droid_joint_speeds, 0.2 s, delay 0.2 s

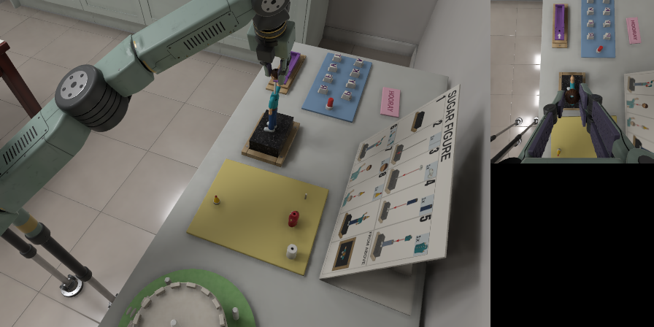R joints -70 113 83 31 100 100 -49, 621 604 247, 0 34 -94, 100 0 0, 24. Torso joints 614. Base. Camera 820 -34 758, -25 56 -79, 92 38 -2

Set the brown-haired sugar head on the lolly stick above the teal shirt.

[-0.07, -0.03, -0.01, 0.15, -0.01, -0.01, -0.08, 1.00, 0.000, 0.000, 0.000, 0.00]
